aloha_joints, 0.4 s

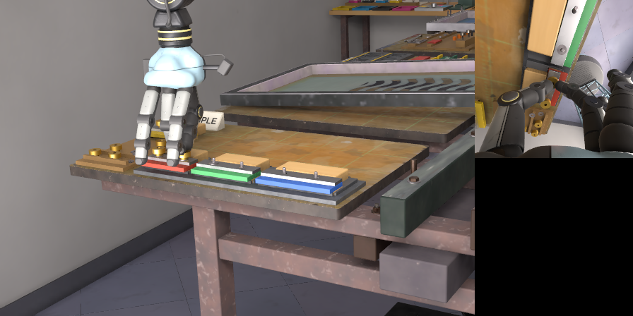R joints -50 30 -44 133 39 31 99, 505 88 61, -1 -2 -100, -57 -82 3, 3, tips 0 -13 172, 30 104 172, 0 12 176, -30 103 172. Torso joints 589. Base. Camera 295 -1281 431, 21 94 -28, 97 -24 -6
[-0.875, 0.524, -0.770, 2.328, 0.687, 0.547, 1.734, 0.02, 0.000, -0.013, 0.172, 0.030, 0.104, 0.172, 0.000, 0.012, 0.176, -0.030, 0.103, 0.172, 0.589, 0.000, 0.000, 0.000]

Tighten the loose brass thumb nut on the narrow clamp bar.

[-0.872, 0.530, -0.765, 2.327, 0.697, 0.543, 1.737, 0.25, 0.000, -0.033, 0.177, 0.030, 0.125, 0.157, 0.000, 0.027, 0.178, -0.030, 0.125, 0.157, 0.588, 0.000, 0.000, 0.000]
